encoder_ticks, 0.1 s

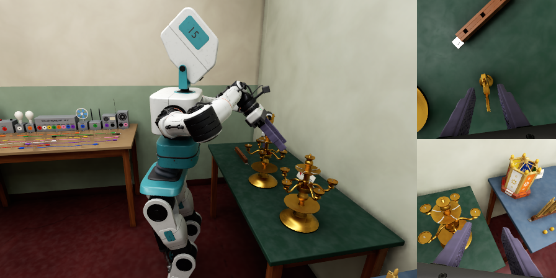R joints 119 61 -92 133 72 -93 -97, 475 -264 425, 69 -16 -71, -23 -97 0, 59. L joints 76 48 -91 53 89 -75 -13, 555 457 90, 0 0 -100, 31 95 0, 43. Torso joints 376. Base. Camera 248 -1112 741, -5 94 -34, 100 6 2
3407,2738,998,3563,2863,990,948,59,2909,2596,1016,2646,3062,1192,1895,43,376,0,0,2048

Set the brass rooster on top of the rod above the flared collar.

3405,2739,996,3565,2860,991,950,59,2880,2573,1000,2605,3075,1235,1878,43,378,0,0,2048
